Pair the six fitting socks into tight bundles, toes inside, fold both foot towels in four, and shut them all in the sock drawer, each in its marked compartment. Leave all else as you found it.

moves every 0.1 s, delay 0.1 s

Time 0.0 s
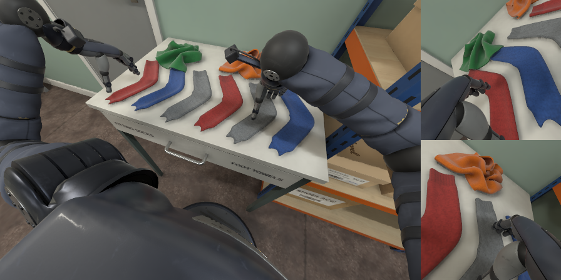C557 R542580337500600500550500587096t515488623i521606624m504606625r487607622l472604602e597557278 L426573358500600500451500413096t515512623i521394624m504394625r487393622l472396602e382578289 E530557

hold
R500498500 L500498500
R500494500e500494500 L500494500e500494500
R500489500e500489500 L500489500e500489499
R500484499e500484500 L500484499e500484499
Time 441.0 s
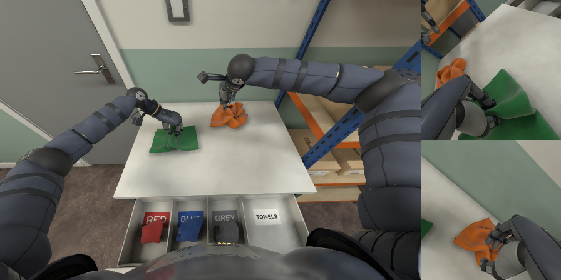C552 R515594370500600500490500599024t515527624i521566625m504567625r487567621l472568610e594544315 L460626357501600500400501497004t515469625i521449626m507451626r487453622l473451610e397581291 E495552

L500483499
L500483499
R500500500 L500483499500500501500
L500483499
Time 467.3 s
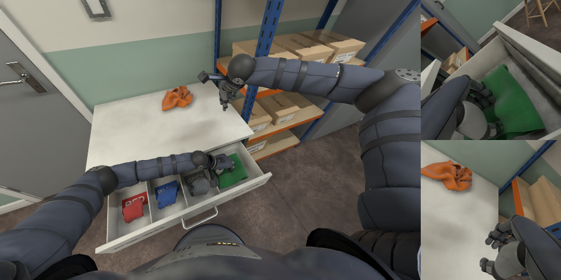C552 R515594370500600500490500599024t515527624i521566625m504567625r487567621l472568610e594545315 L520665327511599505409512461032t515478625i521431626m504430625r487430622l473429609e419604290 E495552

L503502501500500499500t500493499i500507499m500505500r500505500l500505500
L503502501i500506500m500505500r500505500l500505500
L502502501t500495500m500505500r500505500l500505500
L502502501501500500500t500495500i500506500m500505500r500506500l500505500
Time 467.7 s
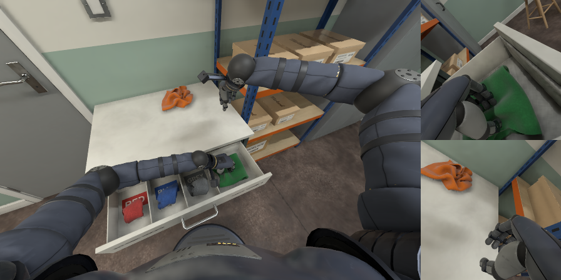C552 R515594370500600500490500599024t515527624i521566625m504567625r487567621l472568610e594545315 L522665328512599505409513461023t515474625i521436626m504436625r487436622l473435609e420604290 E495552

L502503501501500499500t500494500i500507500m500505500r500506500l500505500
L503503501t500498499i500507499m500506499r500506500l500505500
L503503501i500509499m500506499r500506499l500505500
L502503501t501497499i500509499m500506500r500507499l500505500
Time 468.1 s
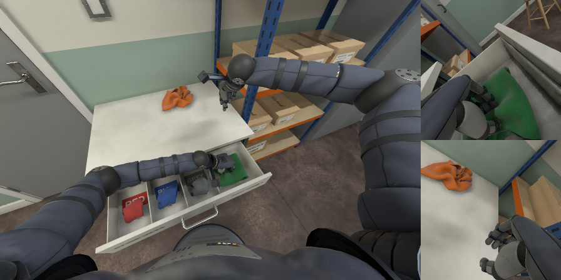C552 R515594370500600500490500599024t515527624i521566625m504567625r487567621l472568610e594545315 L523665328513599506409514461021t514477625i521441626m504441625r487443622l473442609e421604290 E495552

L502503501500500499500i500508499m500505500r500506500l500505500
L502503501i500504499m500506500r500506500l500505500
L502503501t501495499m500507499r501506500l500505500
L503503501m500507499l500505500
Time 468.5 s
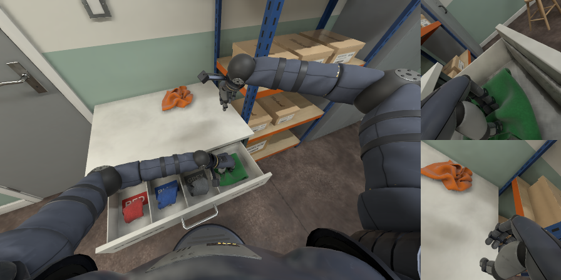C552 R515594370500600500490500599024t515527624i521566625m504567625r487567621l472568610e594545315 L524664329514599506409515461019t514479625i521445626m504446626r487450622l473448609e422605291 E495552

Lm500507499
L500503500500500499500t501484498i499507498m501504498r500502499
Lt503469492i499515494m501507495
L500504500500500500500t505458484i498521490m501511493
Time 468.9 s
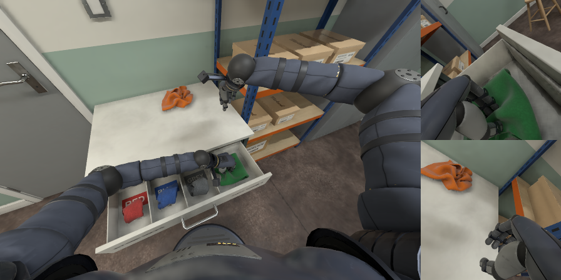C552 R515594370500600500490500599024t515527624i521566625m504567625r487567621l472568610e594545315 L524664329515599506409516462011t515474625i522448626m504448626r487452622l473451609e422605290 E495552

Lt505459483i498522490
Lm502512494
L500503499t505461483i497522490m503513494
Lt505460483i498523489m502514494
